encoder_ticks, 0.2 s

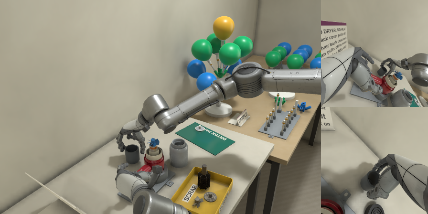R joints 81 19 -91 60 59 -45 60, 828 31 55, 0 0 -100, 97 26 0, 68, tips 12 9 134, 26 93 136, 7 93 135, -11 43 71. L joints 17 52 -33 118 17 -27 114, 646 187 152, 32 -88 -34, -94 -34 0, 55, tips 11 -2 134, 16 -100 135, 6 -47 80, -11 -44 71. Torso joints 696. Base. Camera 158 702 735, 54 -70 -46, -80 -59 -4
2973,2267,1011,2729,2714,1531,2734,68,12,9,134,26,93,136,7,93,135,-11,43,71,2238,2635,1670,3393,2241,1738,3346,55,11,-2,134,16,-100,135,6,-47,80,-11,-44,71,696,0,0,2048

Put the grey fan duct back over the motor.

2972,2267,1011,2729,2713,1531,2734,51,14,19,134,26,84,136,7,83,135,-11,44,71,2238,2635,1670,3393,2241,1738,3346,55,11,-2,134,16,-100,135,6,-47,79,-11,-44,71,696,0,0,2048
